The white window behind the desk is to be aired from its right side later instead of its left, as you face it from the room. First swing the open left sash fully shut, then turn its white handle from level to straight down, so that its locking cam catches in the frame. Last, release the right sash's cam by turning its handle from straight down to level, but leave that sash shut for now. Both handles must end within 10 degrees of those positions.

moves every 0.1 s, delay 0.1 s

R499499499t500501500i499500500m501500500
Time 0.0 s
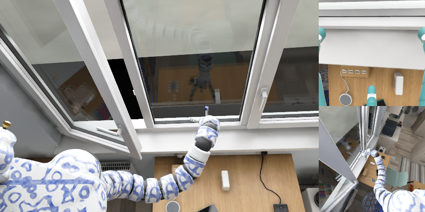C556 R521869454490590543584531454142t500418647i571541647m429541647e495822369

R494496496502499501500t500512500i490494500m510494500
R488493492505497502500
R478489486509495504500t500511499i491495499m509495499
R469486480513493505500t500507499i491495499m509495499
R461484476517491507500t500506500i490495500m510495500
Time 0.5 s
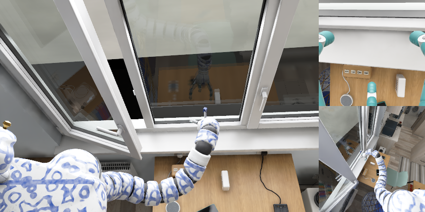C556 R517867452487587547584535459122t500431647i560534647m440534647e495823365

R455482474520489508500t500505500i490494500m510494500
R452480473521489509500t500506500i489494500m511494500
R449479473522489509500t500507500i490494500m510494500
R446478472523489509500t500508500i490494500m510494500
R444477472524490509500t500508500i490494500m510494500
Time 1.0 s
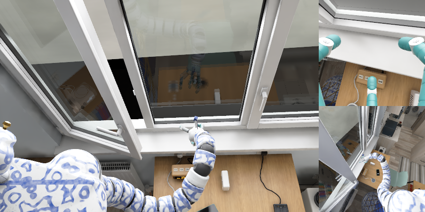C556 R499860442472571564584551480092t500441646i544526647m456526647e492833344

R443475472524490510500t500508500i490494500m510494500
R441476472524491510500t500509500i490494500m510494500e461541465
R441475473524492510500t500510500i490494500m510494500
R440474473524493510500t500512500i496497500m504497500
R439475473524493511500t500512500i496497500m504497500
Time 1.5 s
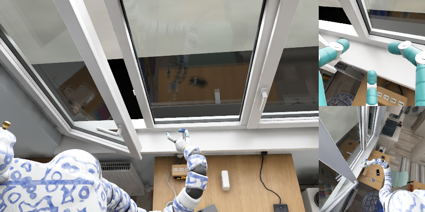C556 R477850432457545578578562507061t500455647i530517647m470517647e478847328

R439474473523494511500t500512500i497498500m503498500
R438475474523494512500t500502500i494497499m506497499
R438474474523495512500t500510497i483491494m517491494
R438475474523495514500t500504499i495497498m505497498e432535492
R438476473523496514500t500512497i489494496m511494496e430530489
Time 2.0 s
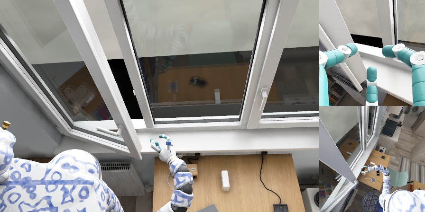C556 R454840421447513584567568531035t500469645i520511644m480511644e455864321

R438479473521496515500t500499501i509505503m491505503e430524484
R438482473520497514500t500498502i508505503m492505503e429518480
R437486475518497514500t500495502e424516484
R436488477516498514500e420514492
R436490482513498513500
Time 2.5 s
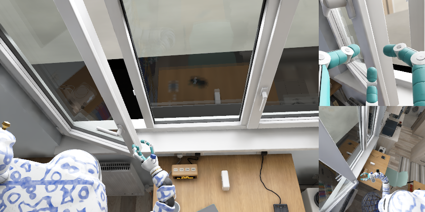C556 R430832410445481581552568551043t500470646i525515646m475515646e427873314

R436493490512497513500
R440495498510496512500
R449498506508496510500
R461499509506497507500
R476500508
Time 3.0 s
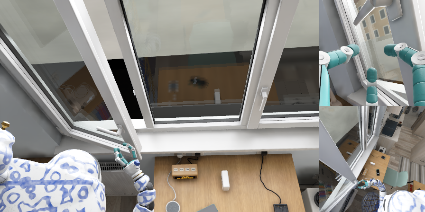C556 R408828407448461576539568562044t500469646i526515646m474515646e396877315

hold
hold
hold
R498500500
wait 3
R498499500
R497499500
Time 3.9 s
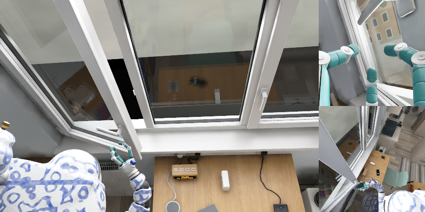C556 R404828409448458574537567564044t500469646i526515646m474515646e391877317

hold
hold
hold
R502502504503501499500
R506504509507502498500
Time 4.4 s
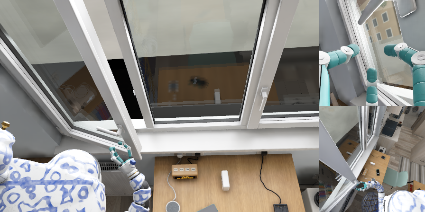C556 R403828409448458574537567564044t500469646i526515646m474515646e390877317

R511506515511503497500
R515506520513504497500
R516505523513504497500e513514529
R516505525512504498500e519512522
R514503527510503499500e521510521
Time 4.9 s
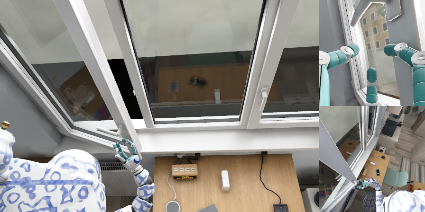C556 R408830415449449569541556572044t500469646i526515646m474515646e392882327

R514501530507503500500
R514500534504502502500
R514498538502501503500
R514497540500499504500i503505501
R513497541499498505500
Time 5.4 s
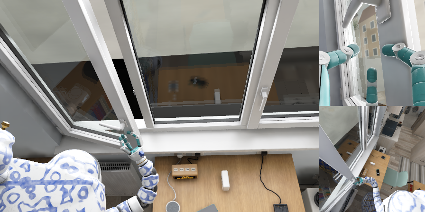C556 R414831428452442565542550576043t500469646i525513646m474515646e399886337

R513497542497497507500i503504501
R512498543496496507500e515499534
R510498542494496508500e514498531
R508498540494496508500i502503501
R506498537494496507500
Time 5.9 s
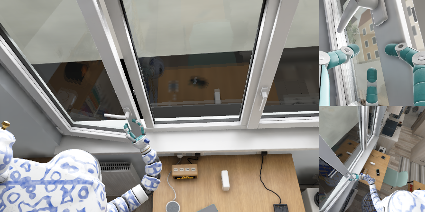C556 R419830444454440565533556576045t500469646i527516647m474515646e406886351

R505497534494497506500i501501500
R504498531494497506500i500499500
R503498527495498505500
R502498523496498504500i499499500
R501498519497499503500
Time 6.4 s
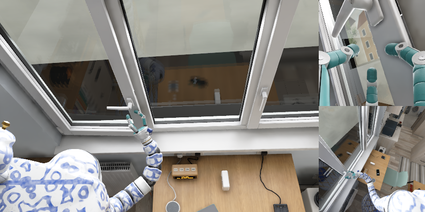C556 R421829457455441567524564573046t500469646i528516647m474515646e410885360

R500498517497499503500
R500498514497499503500
R500498512
R500498510498499502500
R500499507
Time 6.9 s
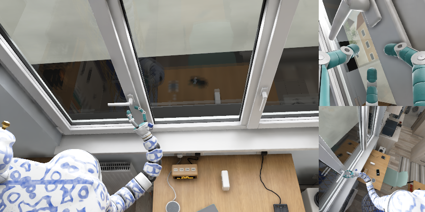C556 R422829464456441568521567571044t500469646i526515647m474515646e412884365

Ri500501500
Ri502503501
Ri503505501
Ri504506502
Ri504507502
R496499500i505508502
R491496494500498501500i505509502
R484492487500497503500i505509503
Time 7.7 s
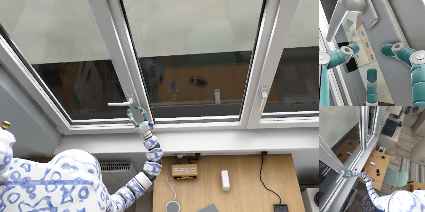C556 R422829465457441569520568571042t500469646i524511645m474515646e412884366

R476486480501496505500i505509503
R469480475501495507500e474499482
R465473475501494508500i499498499e472496483
R462469480501493509500i497495498
R463466492500494508500
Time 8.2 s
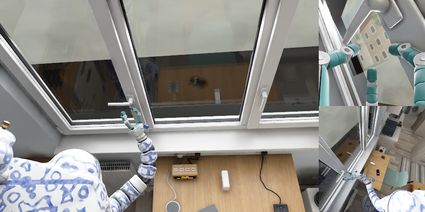C556 R414823458458439567512569571048t500469646i529521648m474515646e404884360

R466467504500495507500
R472469513500497505500
R478472517i500499500
R484477518
R487482517
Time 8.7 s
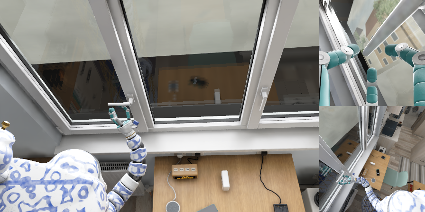C556 R402811458459436564502570571045t500469646i527516646m474515646e397880361

R489485515
R491488512
R494492508
R496495504
hold
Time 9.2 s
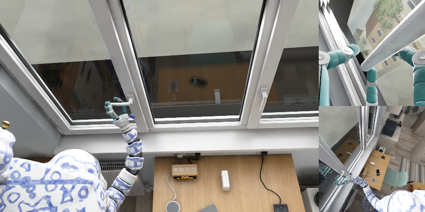C556 R398805464459435564502570571045t500469646i527515646m474515646e397878366

hold
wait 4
R499500498
hold
hold
hold
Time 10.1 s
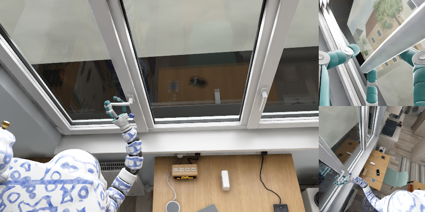C556 R398805465459435564502570571045t500469646i527515646m474515646e397878366

hold
Rt500504500i497498500m504498500
hold
Rt500504500i496498500m504498500
Rt500504500i496498500m504498500
Rt500504500m504498500
Rt500504500i497498500m504497500
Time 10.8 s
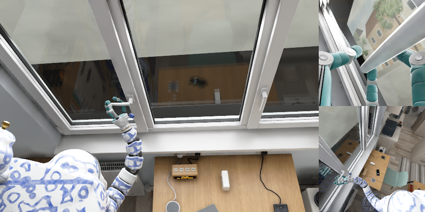C556 R398805465459435564502570571034t500475646i522513646m479513646e397878366

Rt500504500i496498500m504497500
Rt500504500m504497500
Rt500504500i496498500m504498500
Rt500504500i496498500m504498500
Rt500504500i496498500m504498500
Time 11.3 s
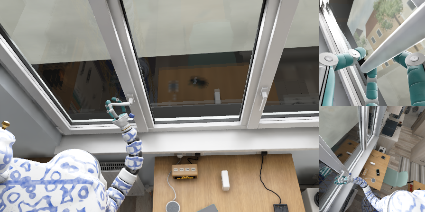C556 R398805465459435564502570571022t500481646i518510646m484509647e397878366

Rt500504500i496498500m504498500
Rt500504500i496498500m504497500
Rt500504500i496498500m504497500
Rt500504500i496497500m505497500
Rt500504500i496497500m505497499
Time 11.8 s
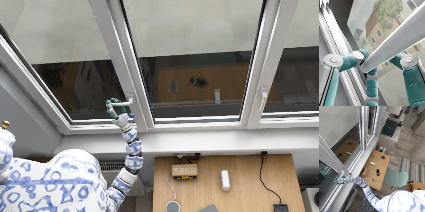C556 R398805465459435564502570571010t500487646i512508646m489506647e397878366

Rt500505500i496497500m506496499
Rt500499500i496498500m506496499
Ri496498500
Ri496498500
Rt500506498i495497497m507494496
Rt500516492i483491488m519488486
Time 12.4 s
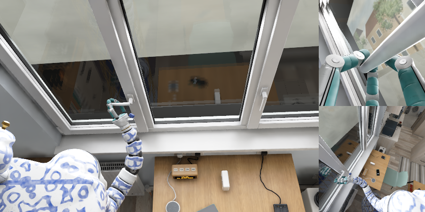C556 R398805465459435564502570571003t500487647i507504647m494505648e397878366

Rt500524486i474486477m529482475
Rt500524484i472485475m531481471
R499501500500500499500
R499502501500500497500i473486477m530482473
R500505503500500494500
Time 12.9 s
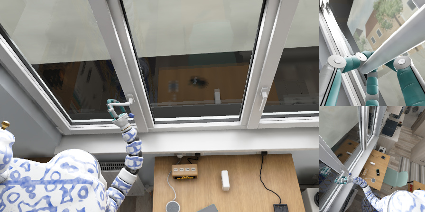C556 R398804465459435564502570571000t500492645i505501645m496503646e397877366

R500509504499500491500
R501514505499500487500
R501518505498500484500e534502502
R502523505498500480500e540502500
R504528504498500477500e544501498
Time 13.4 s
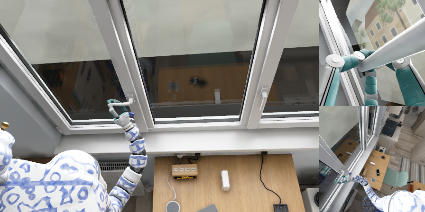C556 R398806465450442565512569571000t500488647i506497644m496500646e404877368

R506530504498500475500m529486474e545498498
R508531503498500474500e545496498
R510531503498500474500t500528483e546493497
R512530503498500474500
R514528503498500474500
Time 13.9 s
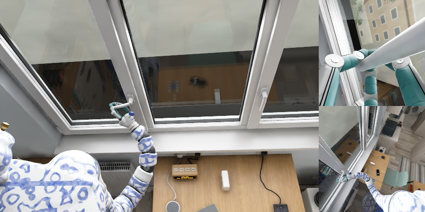C556 R399815466435462565533563570000t500487647i506497644m496499645e421876367

R516527502498500474500
R518526502499500473500
R520526502498500473500
R522524501498500474500
R524522501498500474500
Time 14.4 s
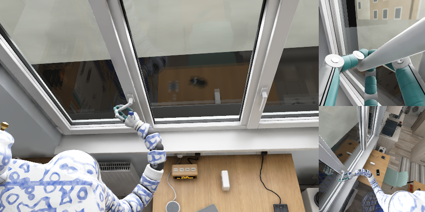C556 R404823465426487566553549569000t500487647i506497644m496499645e438870367

R525520501499500474500
R526518500499500473500e542474498
R528517500498500473500e541471498
R529515500498500474500e540469498
R530513500498500474500
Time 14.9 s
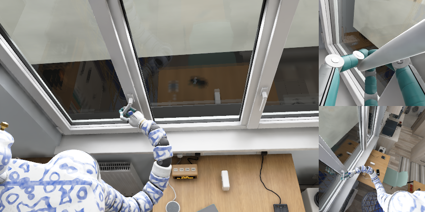C556 R411829465426513566566529569000t500487647i506497644m496499645e453861366

R531511499498500474500
R532509499498499474500
R533507499498499474500
R532505499499499475500
R529503499499500478500
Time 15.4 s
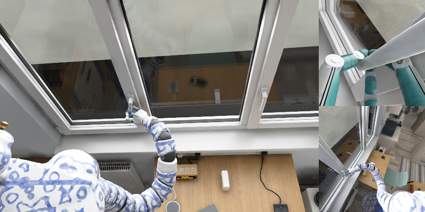C556 R419833465434538565572506569000t500487647i506496644m496499645e466848367

R525502499499500482500
R522501499499500487500i473491478
R518501499499500491500
hold
R512500500
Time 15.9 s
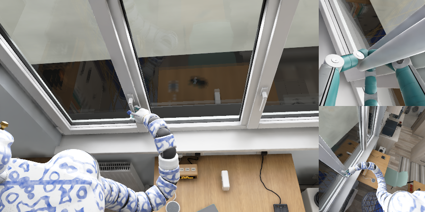C556 R424833465444551565572492569000t500487647i506496644m496499645e472839367

hold
hold
R502500500500500500500t500526485i476491481m526488478
Rt500518491i486496491m515494489
Rt500508497i499503500m501502498
Rt500504500i503506503m496505501
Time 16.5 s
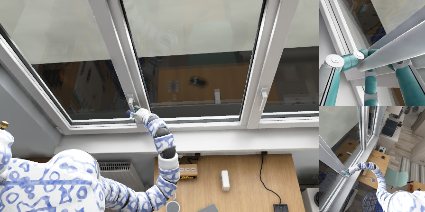C556 R424833465444551565573492568000t500487647i506497644m496500646e472838367

Rt500505499
R502500500t500505498i503505502m496503501
Rt500494497i511510501m487508501
Rt500491496i513510500m486508500
Rt500491496m489507500
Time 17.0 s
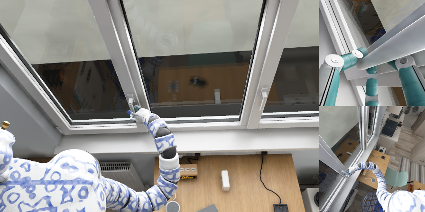C556 R425833465444551565572492568011t500483649i511504647m490506647e472838368

Rt500494497
Rt500498500i505505501
Rt500501501i505505501
R501497495501500503500t500502502i506505501
R507494488501499509500i506506502
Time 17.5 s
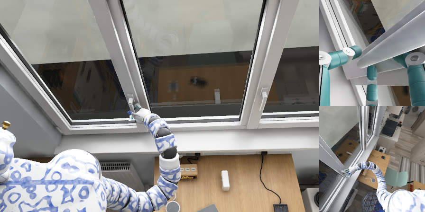C556 R425834464444551565572492569031t500474645i518509645m479512647e472838367

R514489479501499511500i506506502
R521484472i501502501
R530483468501501504500i498498500e516499475
R539486465500502499500
R549491465499504496500
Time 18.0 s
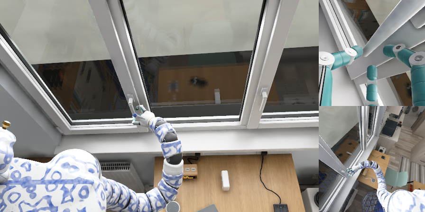C556 R431829457439545565572498569035t500475647i523515647m479512647e474842362

R558496467498507494500
R565500472498509491500
R568503477497510489500e524480465
R569504481497511487500e524476468
R570505484496512486500e522474470
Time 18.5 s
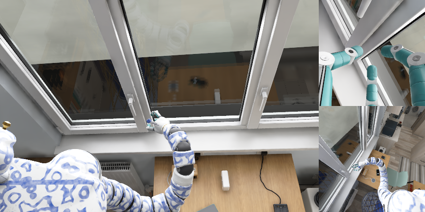C556 R454828447449550570578493562033t500475647i521513647m479512647e483837349

R571504485496512485500e521474474
R571503486496511485500e519474477
R572503486496510485500
R572503486496510485500
R572503487496509485500
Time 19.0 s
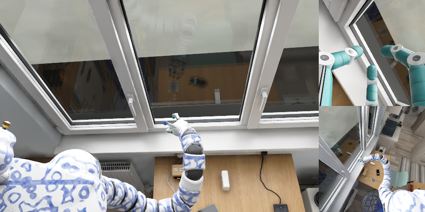C556 R483830442469561573583480551033t500475647i521513647m479512647e491827340

R572501487496508486500
R572500487497507486500
R572500487497507486500
R572500486498507486500
R572500487498507486500e513485496
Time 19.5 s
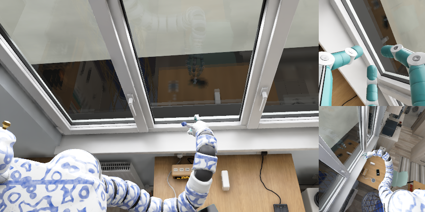C556 R512831438488568573583467544033t500475647i521513647m479512647e498820337

R571499488499506486500
R573499489499506487500
R573499490500506486500
R573499491501507486500
R572499494502507486500
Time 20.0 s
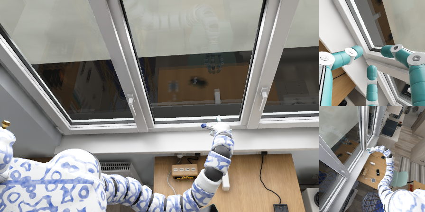C556 R541832434505569572580454539033t500475647i521513647m479512647e503816337

R572500498503507485500
R569499505503507486500
R564499513504506486500
R553499519503506488500
R541499521503505490500
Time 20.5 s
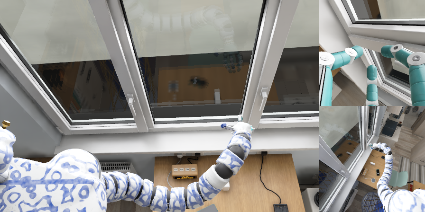C556 R570832435521564574574440531033t500475647i521513647m479512647e508815344

R527500517
R514500510
hold
hold
hold
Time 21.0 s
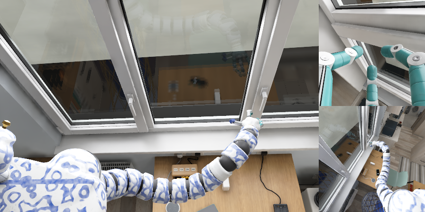C556 R581832441529560575570433527033t500475647i521513647m479512647e510815353

hold
hold
hold
R499497499
hold
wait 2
